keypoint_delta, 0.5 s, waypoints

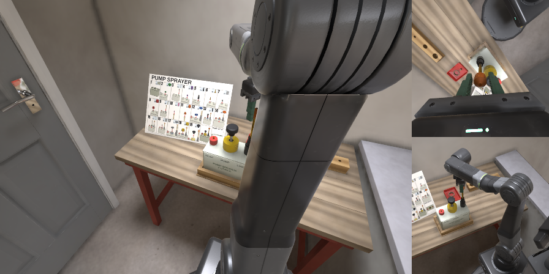R 158 360 524, 0 100 0, -84 0 -54, 38. Base. Camera 676, 0 66 75, 100 0 0

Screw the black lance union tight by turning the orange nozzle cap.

R501483500518500512480500489 B500500500
